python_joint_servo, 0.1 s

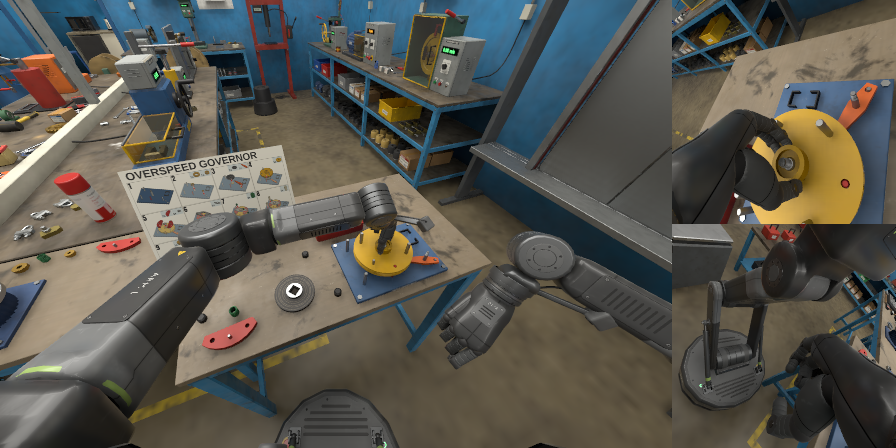R joints 22 70 -29 131 109 -90 -80, 213 -244 97, 2 2 -100, -65 76 1, 20, tips 16 23 107, 17 71 108, 6 44 74, -10 40 66, -21 39 60. L joints 73 1 -82 79 48 -73 54, 487 -139 79, -10 2 -100, -90 43 9, 38, tips 15 -19 124, 24 -73 126, 6 -72 125, -10 -43 56, -22 -42 51. Torso joints 381. Base. Head 0 45. Camera 75 -3 575, 70 0 -71, 0 -100 0
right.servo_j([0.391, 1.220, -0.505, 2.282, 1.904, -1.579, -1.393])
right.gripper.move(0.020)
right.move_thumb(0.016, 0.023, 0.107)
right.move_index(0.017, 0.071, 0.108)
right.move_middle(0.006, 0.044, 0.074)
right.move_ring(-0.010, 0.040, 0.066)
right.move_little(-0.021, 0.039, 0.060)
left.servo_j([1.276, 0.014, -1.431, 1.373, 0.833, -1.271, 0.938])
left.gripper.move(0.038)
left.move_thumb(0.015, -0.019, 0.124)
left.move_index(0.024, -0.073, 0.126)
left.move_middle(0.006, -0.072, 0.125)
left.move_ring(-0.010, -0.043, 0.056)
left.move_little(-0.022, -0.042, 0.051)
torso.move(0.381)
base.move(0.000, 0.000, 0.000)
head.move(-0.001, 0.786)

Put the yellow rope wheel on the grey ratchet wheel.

right.servo_j([0.390, 1.220, -0.505, 2.284, 1.903, -1.577, -1.392])
right.gripper.move(0.019)
right.move_ring(-0.010, 0.041, 0.066)
right.move_little(-0.021, 0.039, 0.059)
left.servo_j([1.272, 0.014, -1.432, 1.372, 0.828, -1.269, 0.939])
left.gripper.move(0.023)
left.move_thumb(0.019, -0.061, 0.108)
left.move_index(0.021, -0.049, 0.118)
left.move_middle(0.006, -0.052, 0.117)
left.move_ring(-0.010, -0.042, 0.056)
left.move_little(-0.021, -0.041, 0.051)
